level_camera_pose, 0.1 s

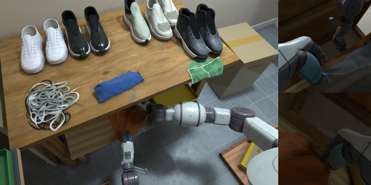R -18 1112 649, -28 90 34, -57 -44 69, 0, tips 17 61 149, 31 56 152, 5 66 156. L -61 1127 424, -17 53 83, 11 85 -52, 37, tips 22 -29 153, 30 -87 155, 6 -86 155. Base. Camera 1495, 1 83 56, 100 -1 0
R495778412472590534443456569000t500500500i500500500m500500500 L485782356483553583511585448037t500500500i500500500m500500500 B500500500

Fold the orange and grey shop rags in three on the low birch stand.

Rt507514494i498489495m502488494 L486782354483552584510585449036m500499500
